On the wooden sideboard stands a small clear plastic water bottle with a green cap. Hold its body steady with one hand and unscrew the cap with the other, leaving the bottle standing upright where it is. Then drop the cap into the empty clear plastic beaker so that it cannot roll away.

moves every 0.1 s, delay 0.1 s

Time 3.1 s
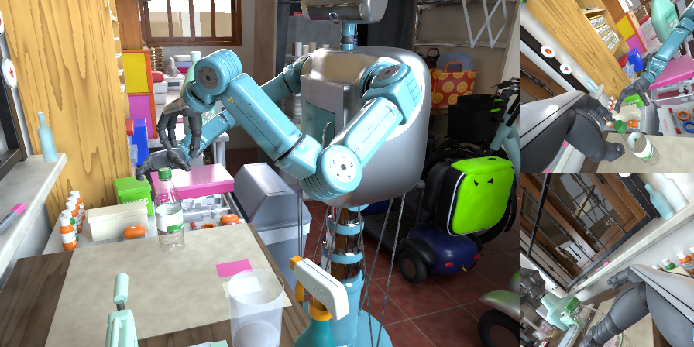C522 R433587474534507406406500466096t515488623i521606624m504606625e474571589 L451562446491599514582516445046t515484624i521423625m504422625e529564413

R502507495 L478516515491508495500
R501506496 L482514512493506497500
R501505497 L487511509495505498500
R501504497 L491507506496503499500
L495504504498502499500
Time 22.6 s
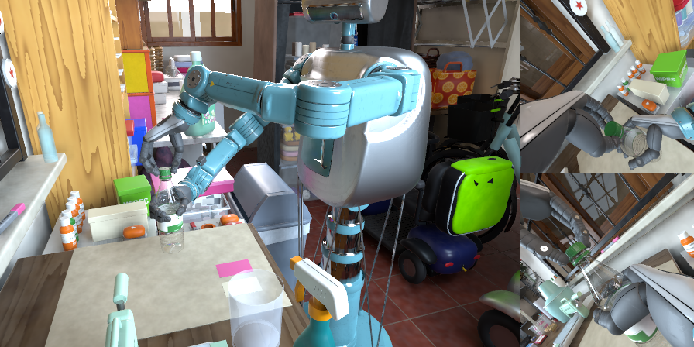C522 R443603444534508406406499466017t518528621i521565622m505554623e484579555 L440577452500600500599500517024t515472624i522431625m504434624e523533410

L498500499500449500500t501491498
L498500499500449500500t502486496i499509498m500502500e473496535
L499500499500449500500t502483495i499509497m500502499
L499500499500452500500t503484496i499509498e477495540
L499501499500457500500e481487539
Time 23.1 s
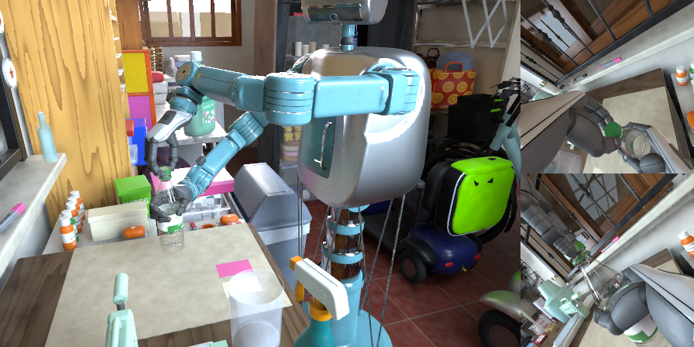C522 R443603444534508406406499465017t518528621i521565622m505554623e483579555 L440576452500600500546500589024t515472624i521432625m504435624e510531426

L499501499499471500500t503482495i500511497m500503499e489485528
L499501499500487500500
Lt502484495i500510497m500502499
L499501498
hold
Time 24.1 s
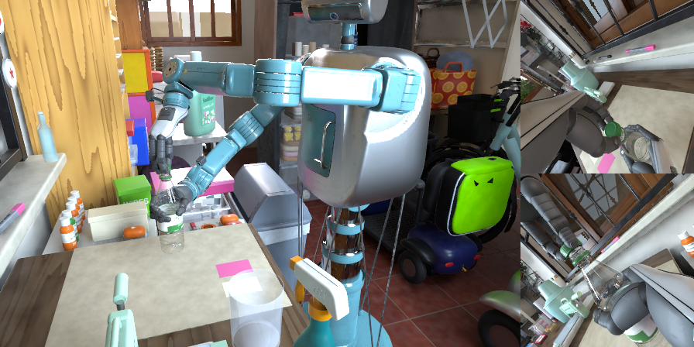C522 R443603444534508406406499466017t518528621i521565622m505554622e484579555 L440574452498600499513501599023t515472624i521432625m504435624e505525437

L499496499500501502500e502494497
L499495500t503481494i499514496m500505499
L500497500500500501500t502484495i499513496m500504499
Lt501490497i499509497m500502499
L499500500t501491497i499508498
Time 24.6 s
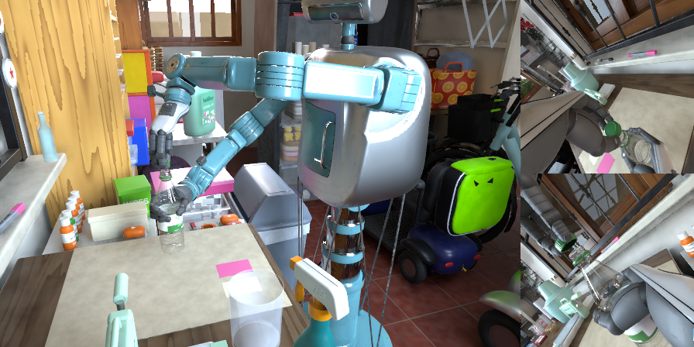C522 R443603444534508406406499466017t518528621i521565622m505554622e484579555 L440572452495600499513502599023t515471624i521431625m504434625e506522436

hold
Lt502486496i499510497
L499501499t502482495i499514497m500504499
Rt499520495i499491499m500494498 L500501498t502479494i500516496m500505499
R499506502t500507499i500497500m500498500 L504499493500498502500m500505498
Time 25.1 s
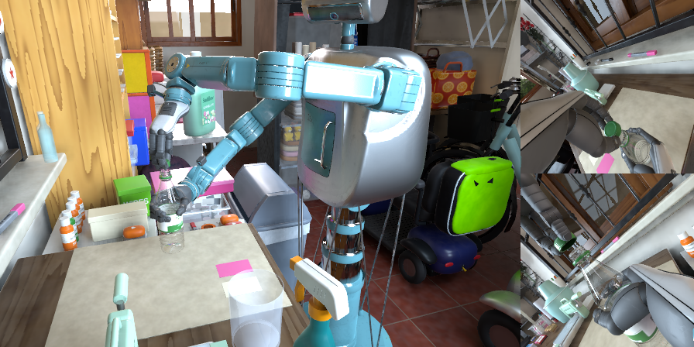C522 R443603444534508406406499466017t518528621i521565622m505554623e484579555 L440572452495600499513502599023t515471624i521431625m504434624e506522436

R499504502t500499500i500500499m500501500 L508496487499495504500t502481494e507492487
R500501501i500500499 L515493479499492505500t502483495i499514496m500504498e512483481
R500499501t500501499i500501499m500501499 L521493473498490507500t502486496i498512497m500503499e518479476
Rt500501500i500501501m500502500e502501501 L527498466498488509500e523479471
Rt499497501i500506502m500508501 L531505460498486510500e525486469
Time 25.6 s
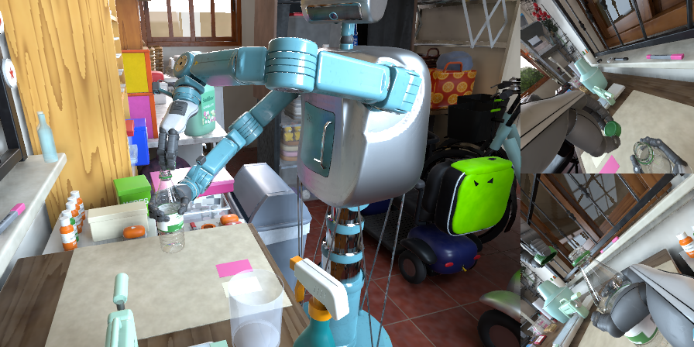C522 R443602444534508406406499466025t518523621i521568622m505557623e483579556 L447569442485599495500505600023t515471624i521431626m504434624e511516428

Rt498489502i500516503m500523501 L532511458497485510500t502486496
Rt497481502i499525502m499529501 L532512458497485510500t502485495i500513496m501504499
Rt497474501i499530500m499523502 L532513459497485509500t502487496i500511497m501503499
Rt498479500i499517500m499521501 L532512459497486509500t502489497i500510497
Rt500484499i500511499m500518501 L531513459497486510500t502487497e530508474
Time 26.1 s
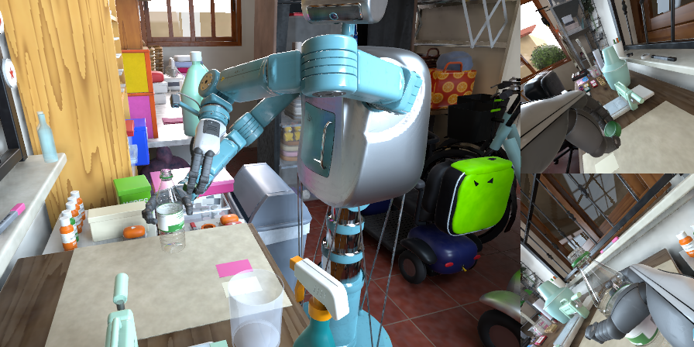C522 R443602444534507406406500466079t515499624i521600625m505587625e484580556 L464574419469594484472507596024t515472624i521432625m504434624e525515410

Rm500516500 L532513459497485510500t502486496i499511497e531509476
R500500500 L532512459497485510500t502484496i499512497e532510478
L531513459497486510500e535522478
L530513460497486509500e536537479
L529514461497487509500e538543482
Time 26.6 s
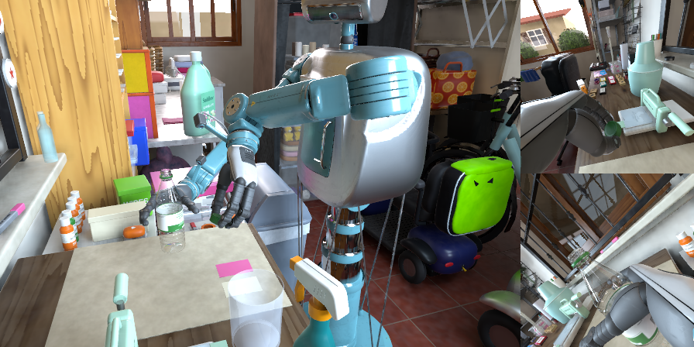C522 R443602444534507406406500466096t516488623i521606624m504606626e484579556 L480581397458586470447504585024t515471624i521431625m504434624e543522397

R499500503 L526517465498489508500e535536488
R498500507 L521520472498492505500t501486496i499511497e528528493
R497499508 L515520480499496503500e519519497
R497500508 L510520486t501487496e514513498
R497499508 L506516491e509507499
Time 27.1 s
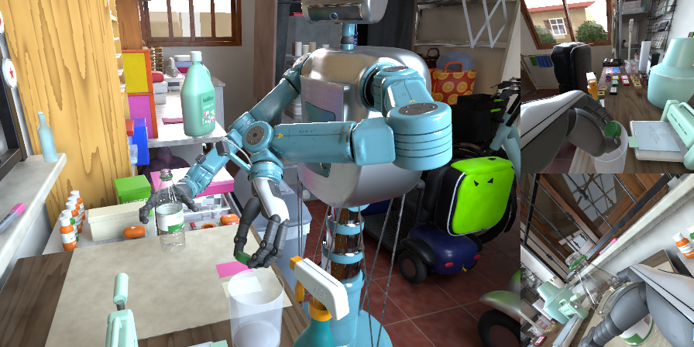C522 R442602447534507406406500466096t516488623i521606624m504606626e483580559 L491590381454580461435500576024t515471624i521431625m504434624e559539391

R498499507 L504512495e505506500
R499500504
L501502499t502485496i500512497
hold
hold
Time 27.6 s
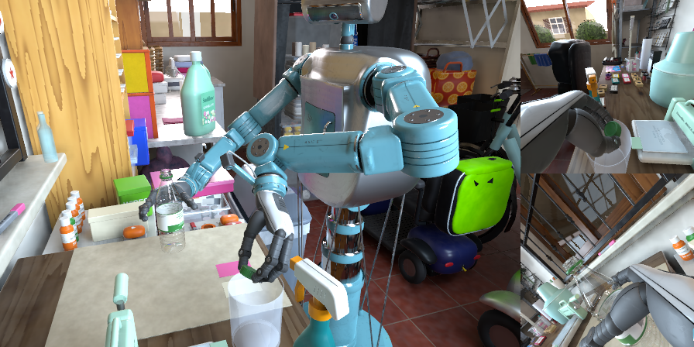C522 R441602449534507406406500466096t516488623i521606624m504606626e482580561 L493594379454580461435500576024t515471624i521431625m504434624e562542391

hold
hold
R500500500 L500500501
L501500501
hold
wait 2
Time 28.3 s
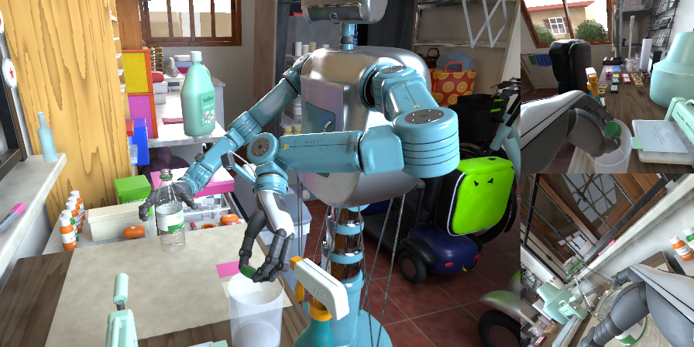C522 R441602449534507406406500466096t516488623i521606624m504606626e482580561 L493594380454580462435500576024t515471624i521431625m504434624e562542391

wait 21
R498498506 L502504500t502488497i499510498
R496496511 L504507499t501495499i500504499m500501500
R495495513 L504509499t500501500i500499500m500499500
R496495513 L504508499500500499500e503508501
R496495513 L503505499t500501500i500498500m500498500
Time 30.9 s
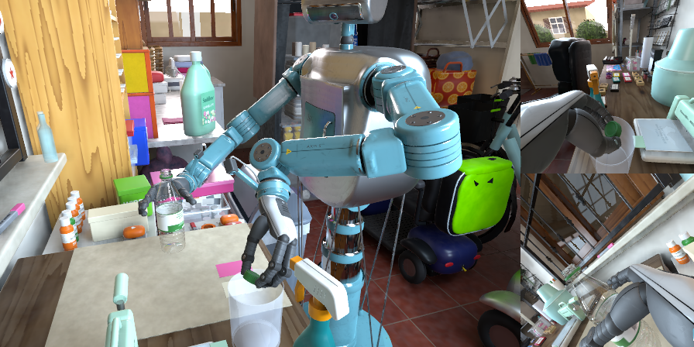C522 R440600453534507406406500466096t516488623i521606624m504606626e481580565 L494597379454580462435500576026t515473624i522430625m504433624e563543391

R496496512 L502503500t500502500i500498500m500497500
R497497508 Lt500505500i500496500m500495500
Lt500506500i500496500m500495500
Li500498500
Lt500503500m500498501
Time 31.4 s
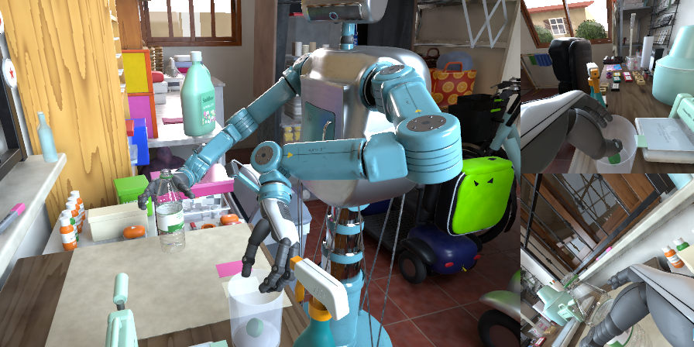C522 R438599458534507406406500466096t516488623i521606624m504606626e479579571 L495598379455581462435500576037t515478624i522425625m504428624e564545391

Li500501500
hold
hold
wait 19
R497497506 L499494503t500501500i500499500m500499500
R494493514 L499488507t500507500i500493500m500493500
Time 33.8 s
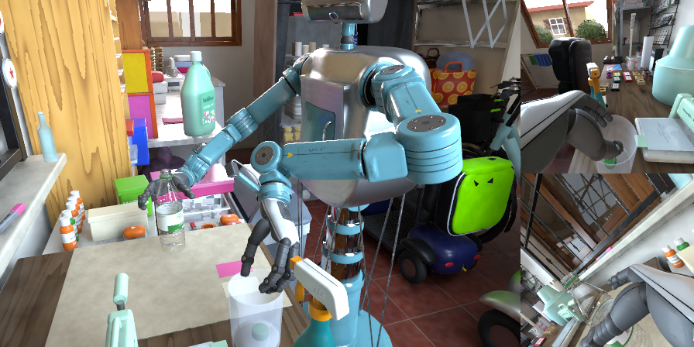C522 R438599458534507406406500466096t516488623i521606624m504606626e479579571 L495598379455581462435500576039t515480624i522426625m504426625e564545391

R492488524 L498480511t500511500i500490500m500489500
R490484532501500500500 L499474514m500491500
R490477538504500501500 L500468518500503500500
R491472540506500502500 L501464520500506501500e500482498
R492468541508500503500 L503464519499508501500e503473497
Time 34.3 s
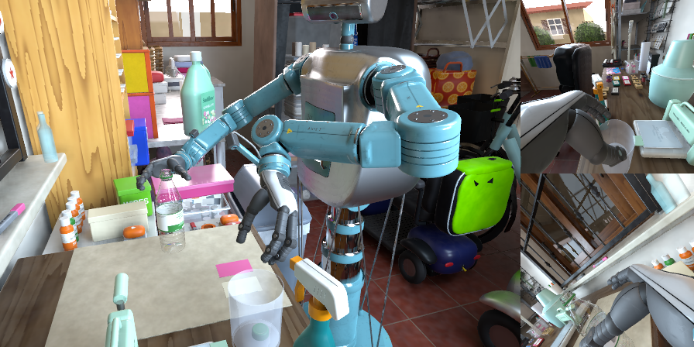C522 R433590473533511406406500467096t516488623i521606624m504606626e475573585 L494585387454580463438500578060t515491624i522416625m504416625e563542391

R493468539509500503500 L504465518499509501500e505472498
R494470535508499503500 L504469516500508501500e506476499
R495475530507499502500 L504474513500507500500e506480499
R496479525506500502500 L503479510500506500500e504484500
R497483520505500502500 L502483509500505500500e504488499
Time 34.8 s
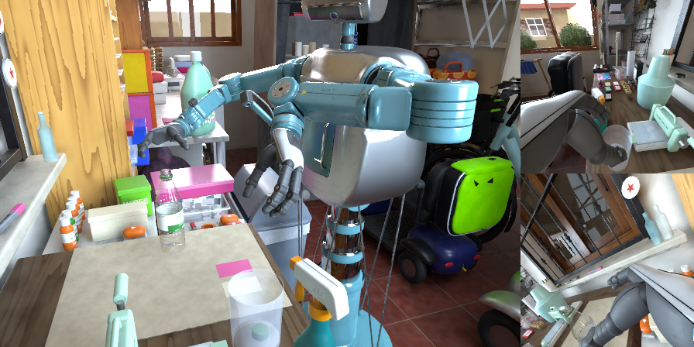C522 R430576492532526409406500467096t516488623i521606624m504606626e469551605 L496568395447579469450500586060t515491624i522416625m504416625e565529390

R498488514504499501500 L501488507500503500500e502493499
R498492509e499485503 L501492504500502500500e501494500
R499496504501500500500e500493503 L500496502
hold
R500499500
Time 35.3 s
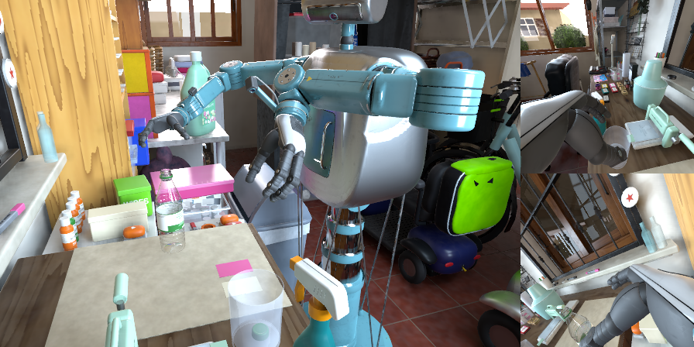C522 R429571498532531410406500467096t516488623i521606624m504606626e469540610 L497563398446579472454500589060t515491624i522416625m504416625e566525390

hold
hold
hold
hold
hold
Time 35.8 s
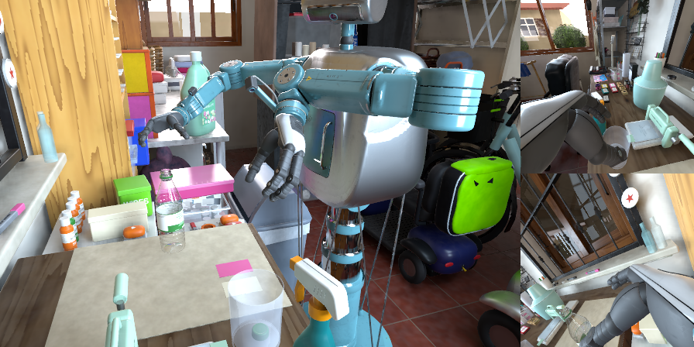C522 R429571498532531410406500467096t516488623i521606624m504606626e469540610 L497563398446579472453500589060t515491624i522416625m504416625e566525390

hold
hold
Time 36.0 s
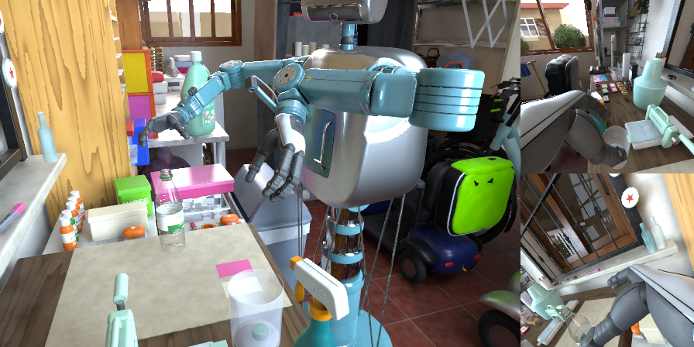C522 R429571498532531410406500467096t516488623i521606624m504606626e469540610 L497563398446579472453500589060t515491624i522416625m504416625e566525390

hold
hold
hold
hold
hold
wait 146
done
